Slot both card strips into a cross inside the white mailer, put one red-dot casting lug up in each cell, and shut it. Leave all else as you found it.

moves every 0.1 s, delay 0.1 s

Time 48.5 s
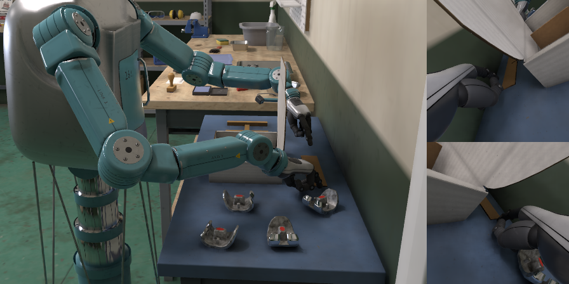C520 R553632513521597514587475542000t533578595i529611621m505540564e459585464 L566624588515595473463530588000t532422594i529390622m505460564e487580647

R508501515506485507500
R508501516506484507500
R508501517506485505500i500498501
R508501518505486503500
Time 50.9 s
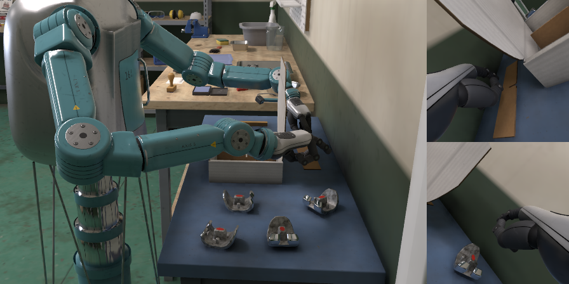C520 R551603487553583520577444529000t533578595i529610621m505540564e440576444 L566624588515595473464531588000t532422594i529390622m505460564e487580647

hold
R501501499500500500500
hold
hold
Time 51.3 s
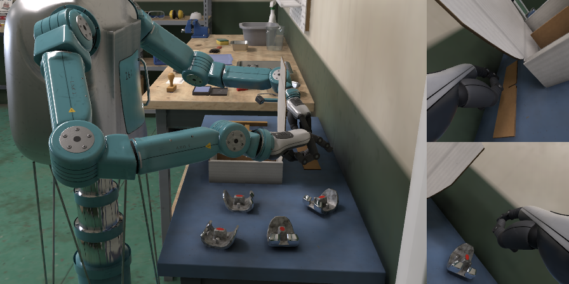C520 R551603487554582519577443528000t533578595i529610621m505540564e440576444 L566624588515595473463530588000t532422594i529390622m505460564e487580647

hold
L500500501 B500500499
L500500502 B500501498
L500500503500499500500 B499501496
L500500505 B499502494
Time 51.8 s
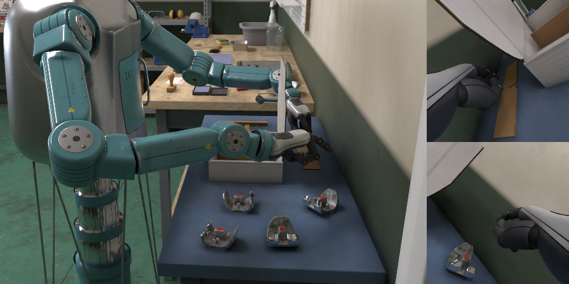C520 R551603486554582519577443528000t533578595i529610621m505540564e439576444 L567624588515595473464530588000t532422594i529390622m505460564e487580647

L499500506500498500500 B499502492
L499500508500498500500 B499502491
L499501509500498500500 B499503490
L499500510500498500500 B499504488
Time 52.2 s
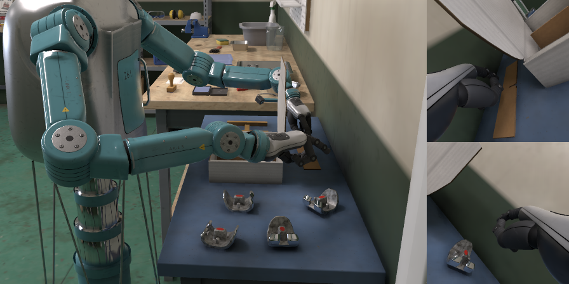C520 R548603484554582518578443526000t533578595i529610621m505540564e435576445 L567624588515595473464530588000t532422594i529390622m505460564e487581649

L498500511500497500500 B499504486
L498500512500497500500 B498504485
R500500500 L498500513500496500500 B498504484
L499499514500496500500 B498505483
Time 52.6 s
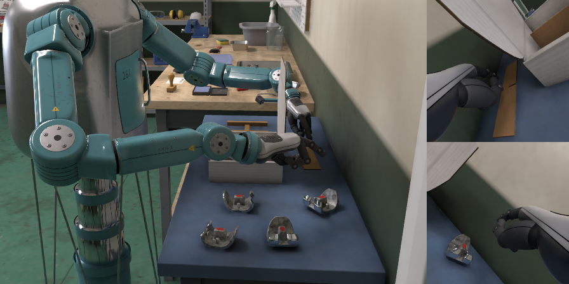C520 R544603480555582515579443522000t533578595i529610621m505540564e429576446 L566624588515595473464530588000t532422594i529390622m505460564e488581652

L499501516500496500500 B498505481
L498501516500496500500 B498506480
L497500516500496500500 B498506480
L498500517500496500500 B497506479
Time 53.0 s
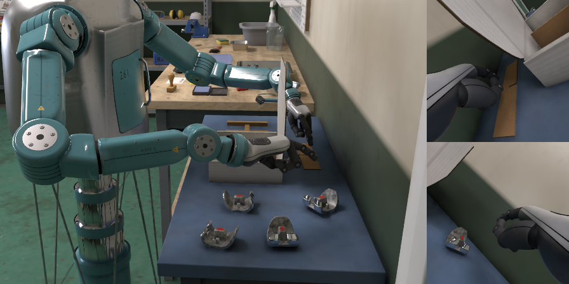C520 R538603475556582512580443517000t533578595i529610621m505540564e421576448 L567624588515595473464530588000t532422594i529390622m505460564e490582655

L498500518500495500500 B497506478
L497500518500495500500 B498506477
L498500519500495500500 B498507477
L498500519500495500500 B497507477
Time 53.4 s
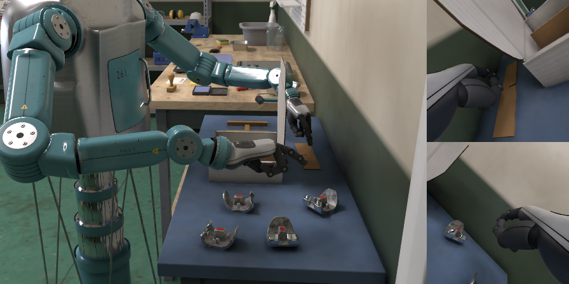C520 R530603469556582508581443512000t533578595i529610621m505540564e412576451 L566624588515595473464530588000t532422594i529390622m505460564e492582659

L497500519500496500500 B497507477
L497500519500495500500 B498506476
L498500519500495500500 B498506476
L498500519500495500500 B497507476
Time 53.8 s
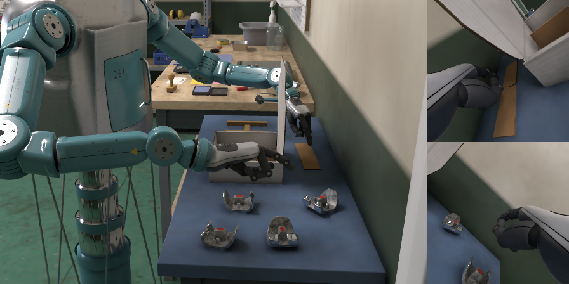C520 R522603464557582504582443506000t533578595i529610621m505540564e402576454 L567624588515595473463531588000t532422594i529390622m505460564e494581662

L498500519500495500500 B497507477
L497500519500495500500 B497506477
L498501518500496500500 B498506478
L498500517500496500500 B498506478
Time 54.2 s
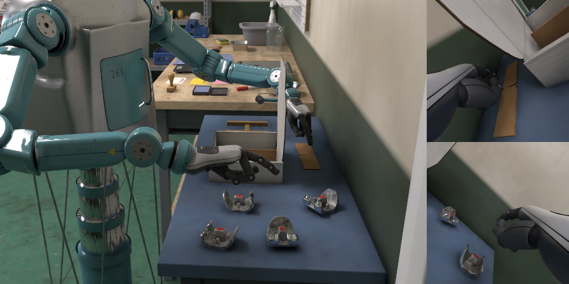C520 R514603460557582500582443500000t533578595i529610621m505540564e394576458 L566624588515595473464531588000t532422594i529390622m505460564e496580666

L498500517500496500500 B498506479
L498500517500496500500 B497506480
L498500515500496500500 B498506481
L498500514500496500500 B498505482
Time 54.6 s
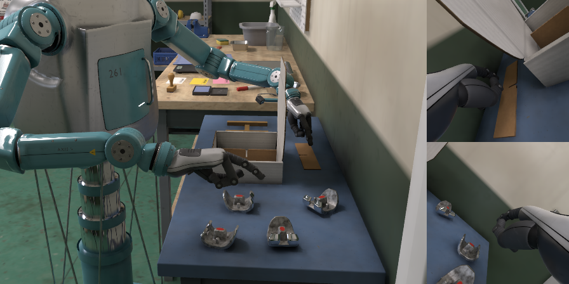C520 R506603456557582496582443495000t533578595i529610621m505540564e386576462 L567624588515595473464531588000t532422594i529390621m505460564e499578669

L498501514500496500500 B498505483
L498500513500496500500 B498504484
L499500512500497500500 B498504485
L499500510500498500500 B499504487
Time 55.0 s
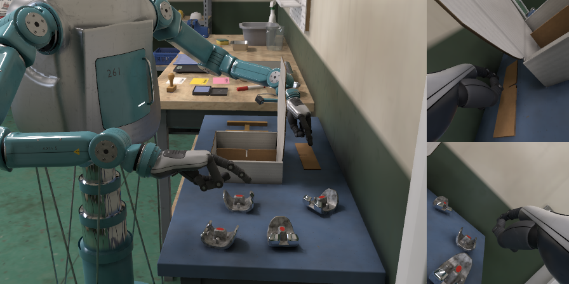C520 R499603454557582493582443490000t533578595i529610621m505540564e380576466 L566624588515595473464531588000t532422594i529390621m505460564e501576672

L499500509500498500500 B499503488
L499500508500498501500e499493508 B499503490
L499500507500498500500 B499503491
L500500506500498500500 B499502493
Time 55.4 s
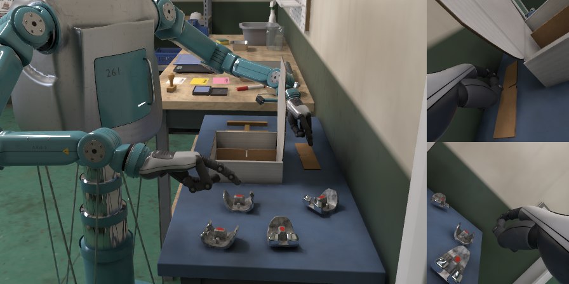C520 R495603452556582491581443487000t533578595i529610621m505540564e377576469 L567624588515595473464531588000t532422594i529390621m505460564e504574674

L500501504 B499501495
L500500502 B500501496
L499500502
L500500501
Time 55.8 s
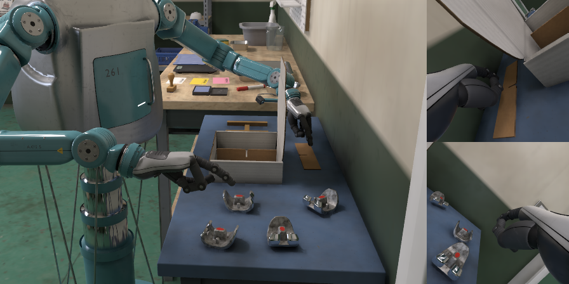C520 R493603451556582490581443486000t533578595i529610621m505540564e375576469 L567624588515595473464531588000t532422594i529390621m505460564e504574674

hold
hold
hold
hold
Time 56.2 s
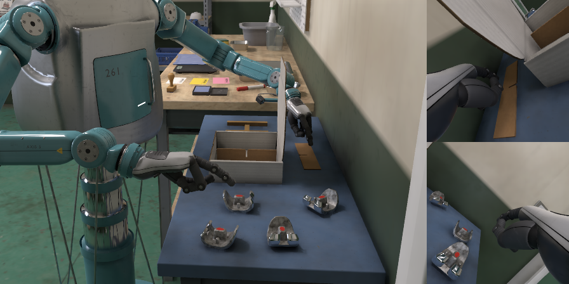C520 R493603451556582490581443486000t533578595i529610621m505540564e376576469 L567624588514595473464531588000t532422594i529390621m505460564e504573674

L503502491501507498500
L507504481501515495500
L509505474501518494500
L508506473501519494500
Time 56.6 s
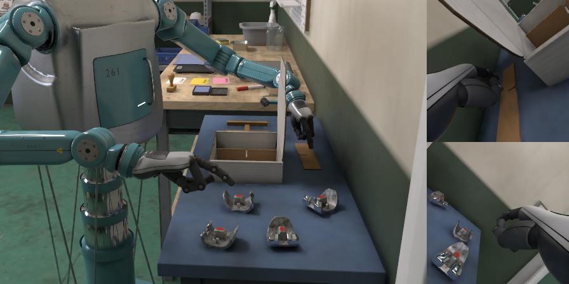C520 R493603451556582490581443486000t533578595i529610621m505540564e376576469 L569625581515595472481531593000t532422594i529390621m505460564e508578665

L508505474501519494500
L507504473500517494500
L505504472500514493500
L504503473500512493500
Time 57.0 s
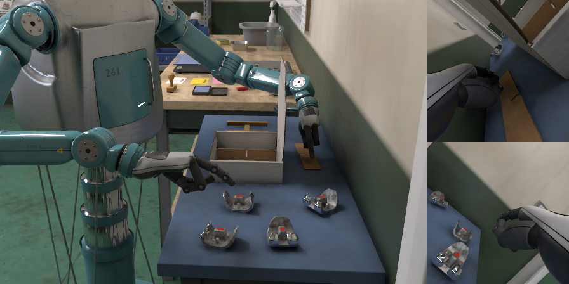C520 R493603451556582490581443486000t533578595i529610621m505540564e376576470 L572627570516593468508531595000t532422594i529390621m505460564e513581650

L503503474500511493500
L503504476500510494500
L502509484500506496500
L501512494500502498500
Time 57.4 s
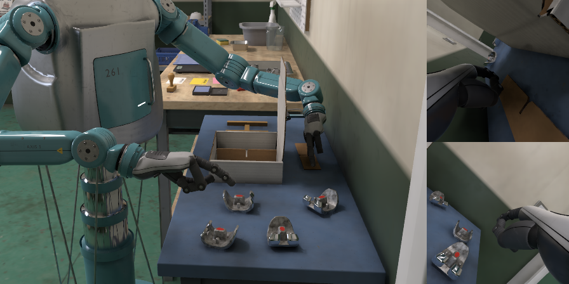C520 R493603451556582490581443486000t533578595i529610621m505540564e376576470 L573629560519592465523530592000t532422594i529390621m505460564e516581638

L500508505
L500503512500498500500
L499500517501496502500
L498500519501493503500
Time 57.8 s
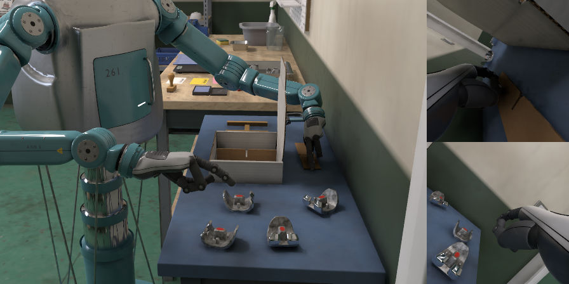C520 R493603451556582490581443486000t533578595i529610621m505540564e376576469 L573631564519592466521530593000t532422594i529390621m505460564e514582641

L497500519501492504500
L497500519501492504500
L497500519501492504500
L496500518501492504500
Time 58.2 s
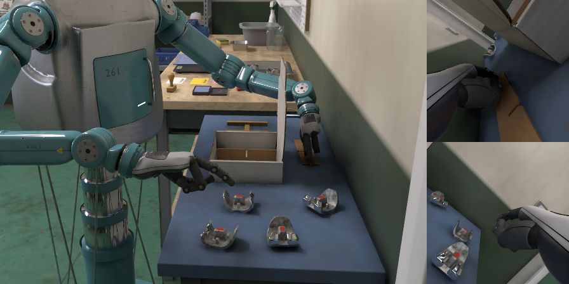C520 R493603451556582490581443486000t533578595i529610621m505540564e376576469 L572631572518594470508529595000t532422594i529390621m505460564e512582651

L496500518501492504500
L497500518501491504500
L497500519501492504500
L497500519500492504500e495493520
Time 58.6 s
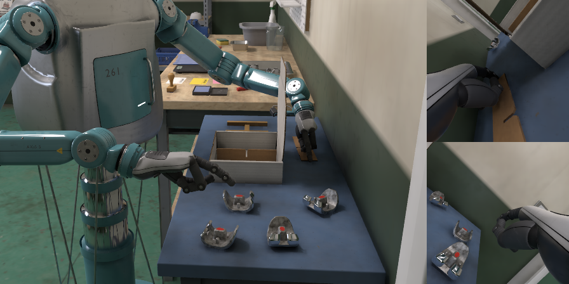C520 R493603451556582490581443486000t533578595i529610621m505540564e376576469 L570631580516595473494528596000t532422594i529390621m505460564e509581659

L497501519500492504500
L497501519500493504500
L497500518500493504500
L497500519499492504500
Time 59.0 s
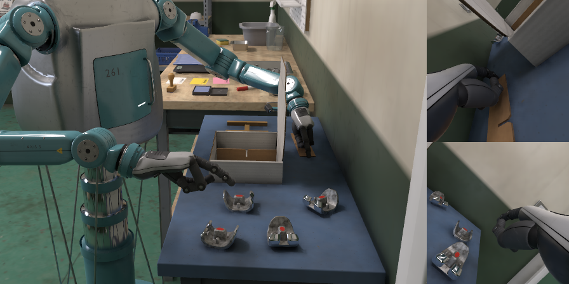C520 R493603451556582490581443486000t533578595i529610621m505540564e376576469 L569631588513596475482527595000t532422594i529389621m505460564e506578667

L497501519499492504500
L497501519500493504500
L497500517500493504500
L498499514500494504500
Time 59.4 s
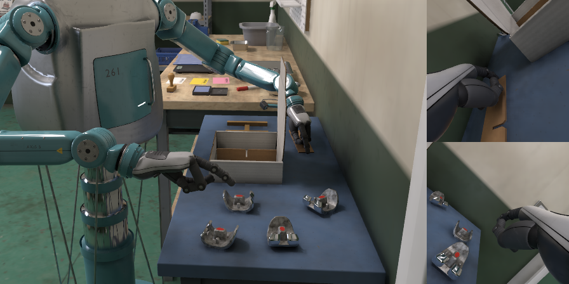C520 R493603451556582490581443486000t533578595i529610621m505540564e376576469 L567632596510596475470527592000t532422594i529389621m505460564e503575674

L499492508
L500484502500499501500
L501477506500498500500
L502474513500496500500
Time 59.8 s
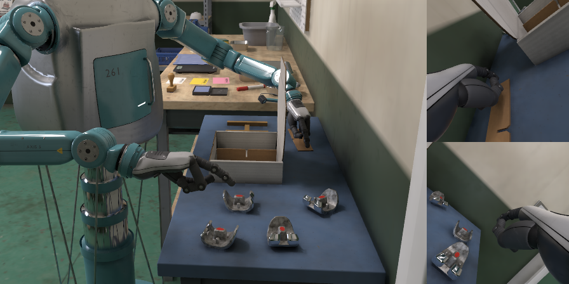C520 R493603451556582490581443486000t533578595i529610621m505540564e376576469 L567626599510597476466526590000t532422594i529390621m505460564e503570678

L503481513501490502500
L504489508501484503500
L504496502501479503500e499490506
L504499499502476503500e495506501
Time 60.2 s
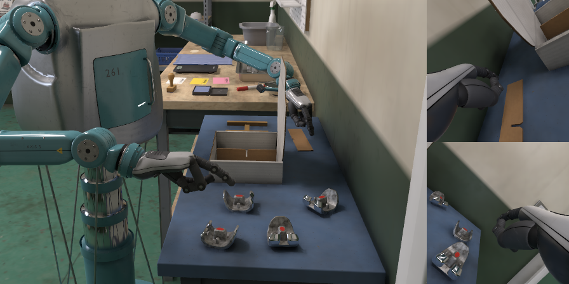C520 R493603451556582490581443486000t533578595i529610621m505540564e376576469 L569620603511597480447523581000t532422594i529390621m505460564e503562683

L503496501503472503500e491516498
L502490508505469503500e489520497
L501483516507467503500
L497478523507467504500
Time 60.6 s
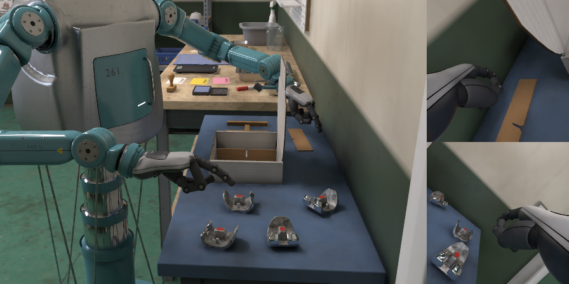C520 R493603451556582490581443486000t533578595i529610621m505540564e376576469 L570616606513599492416515553000t532422594i529390621m505460564e499569682

L494478525506470506500
L491481523504474507500
L491485518501479508500
L492489514500484507500
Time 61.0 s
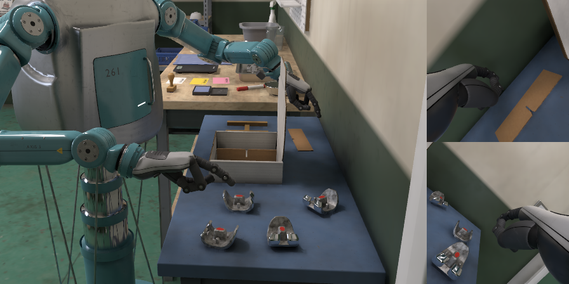C520 R493603451556582490581443486000t533578595i529610621m505540564e376576469 L566608616505600500402505518000t532422594i529390621m505460564e499569682

L495494509500490505500
L498498504
L499499501500499501500
hold
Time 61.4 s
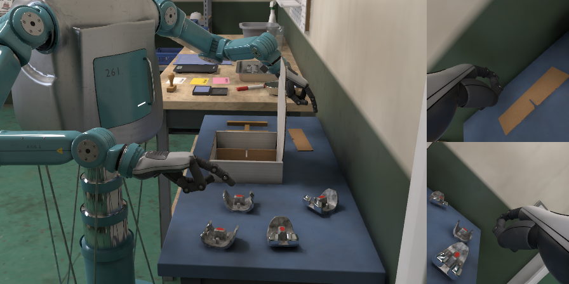C520 R493603451556582490581443486000t533578595i529610621m505540564e376576469 L565606618501600500400501508000t532422594i529390621m505460564e500569682

hold
L500501500t501502503i499500500
Lt499518519i495501501m500500502
Lt494545531i491503502m501499505
Lt487572526i491504502m501498509
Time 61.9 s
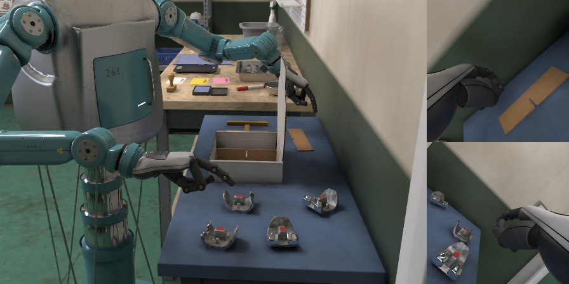C520 R493603451556582490581443486000t533578595i529610621m505540564e376576469 L565606618500600500400501508000t532432606i526390622m505460565e500569682

Lt486565512i492504501
Lt488548499i495502501m500498505
hold
Lt497511497
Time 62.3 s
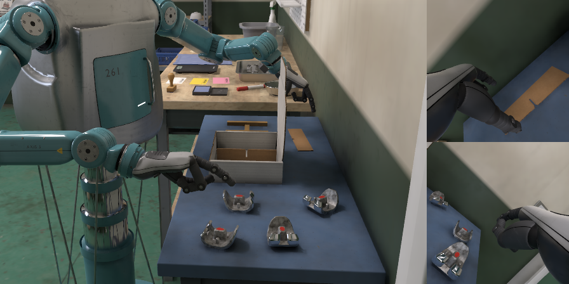C520 R493603451556582490581443486000t533578595i529610621m505540564e376576469 L565607618500600500400501509065t517506625i516394623m506457573e500569682

hold
hold
L501501501500499500500i500503501
L507505506501496501500t500495501i500511502
L511511510501492501500t500489501i500516499
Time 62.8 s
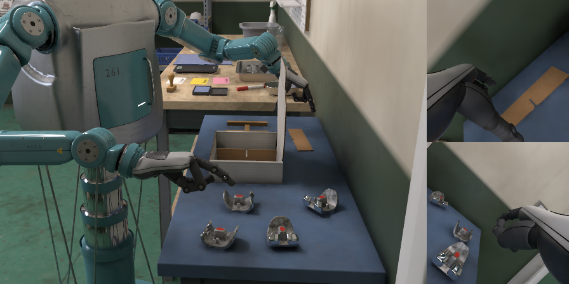C520 R493603451556582490581443486000t533578595i529610621m505540564e376576469 L565607619500600500400500507070t515512623i516396624m506457574e500569681

L509518509t500488501i500514496
L504523504500497500500t500489499i500511489
L501523501t500490493i500505492
L501520500t500488486i499504492
